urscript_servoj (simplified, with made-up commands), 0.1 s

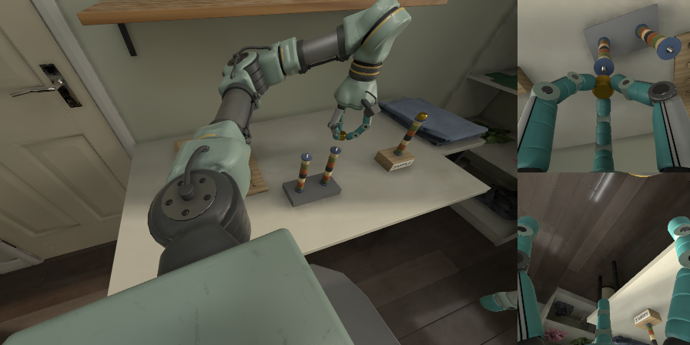R joints 117 18 -103 101 -96 98 138, 451 -34 227, 0 0 -100, 0 100 0, 142, tips 0 -82 147, 71 41 147, -71 41 147. L joints 98 66 -75 101 -140 144 168, 441 409 235, 0 0 -100, -99 -14 0, 20, tips 0 17 146, 16 -10 146, -16 -10 146. Torso joints 254. Base. Head 67 46. Camera 57 77 550, 26 64 -72, 92 -38 0
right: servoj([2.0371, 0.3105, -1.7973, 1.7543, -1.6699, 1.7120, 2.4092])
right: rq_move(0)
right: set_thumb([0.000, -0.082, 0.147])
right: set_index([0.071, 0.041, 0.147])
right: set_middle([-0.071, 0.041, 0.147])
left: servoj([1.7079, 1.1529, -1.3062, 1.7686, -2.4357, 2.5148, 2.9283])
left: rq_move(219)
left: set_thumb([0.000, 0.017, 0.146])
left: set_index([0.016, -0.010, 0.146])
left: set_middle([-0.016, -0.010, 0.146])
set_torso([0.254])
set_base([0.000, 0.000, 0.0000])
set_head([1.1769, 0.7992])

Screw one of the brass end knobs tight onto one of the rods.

left: servoj([1.6639, 1.1621, -1.2843, 1.7877, -2.4273, 2.4820, 2.9561])
left: rq_move(245)
left: set_thumb([0.000, 0.007, 0.141])
left: set_index([0.002, -0.003, 0.139])
left: set_middle([-0.004, -0.002, 0.139])
set_base([0.000, 0.000, 0.0002])
set_head([1.1746, 0.7987])
